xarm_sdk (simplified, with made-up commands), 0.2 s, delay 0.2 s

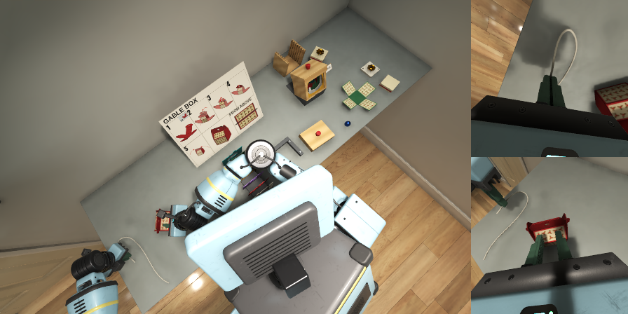R 548 181 910, 54 45 -71, 65 -76 1, 24. L 587 400 855, -5 -3 -100, 14 -99 2, 2. Base. Camera 290 -23 1807, 23 -19 -95, -76 -65 -6
right.set_servo_cartesian([547.7, 180.6, 909.6, 179.5, -44.9, 40.7])
right.set_gripper_position(187)
left.set_servo_cartesian([586.9, 400.4, 855.5, 178.6, 2.9, 7.9])
left.set_gripper_position(18)
base.move(0.0, 0.0, 0.0)

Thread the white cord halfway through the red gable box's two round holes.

right.set_servo_cartesian([548.8, 181.1, 909.2, 179.6, -44.9, 40.7])
left.set_servo_cartesian([632.0, 320.7, 879.5, 177.6, 10.6, 28.6])
left.set_gripper_position(0)
base.move(-0.1, 0.1, 0.0)
